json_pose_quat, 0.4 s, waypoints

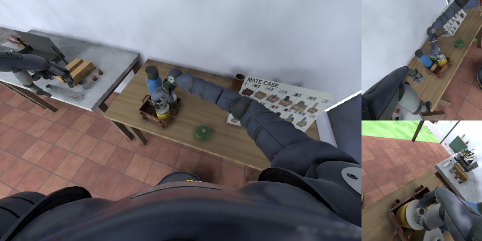R 546 71 139, 1 -9 -100, 11 99 -9, 17, tips 14 29 124, 23 59 125, 6 63 125, -10 43 56, -22 42 51. L 455 390 400, 0 -1 -100, -64 77 -1, 56, tips 15 -11 125, 24 -82 125, 6 -82 125, -10 -40 66, -21 -40 59. Base. Head -5 60. Camera 117 -5 705, 50 -4 -87, -9 -100 0
{"right": {"position": [0.546, 0.071, 0.139], "rotation": [0.006, 0.054, 0.998, -0.043], "gripper": 0.017, "thumb": [0.014, 0.029, 0.124], "index": [0.023, 0.059, 0.125], "middle": [0.006, 0.063, 0.125], "ring": [-0.010, 0.043, 0.056], "little": [-0.022, 0.042, 0.051]}, "left": {"position": [0.455, 0.390, 0.400], "rotation": [0.002, 0.341, -0.940, 0.004], "gripper": 0.056, "thumb": [0.015, -0.011, 0.125], "index": [0.024, -0.082, 0.125], "middle": [0.006, -0.082, 0.125], "ring": [-0.010, -0.040, 0.066], "little": [-0.021, -0.040, 0.059]}, "base": [0.000, 0.000, 0.000], "head": [-0.085, 1.047]}

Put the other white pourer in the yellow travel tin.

{"right": {"position": [0.546, 0.074, 0.135], "rotation": [0.005, 0.054, 0.998, -0.033], "gripper": 0.002, "thumb": [0.014, 0.042, 0.121], "index": [0.022, 0.054, 0.124], "middle": [0.006, 0.055, 0.122]}, "left": {"position": [0.455, 0.389, 0.400], "thumb": [0.016, -0.011, 0.125]}}
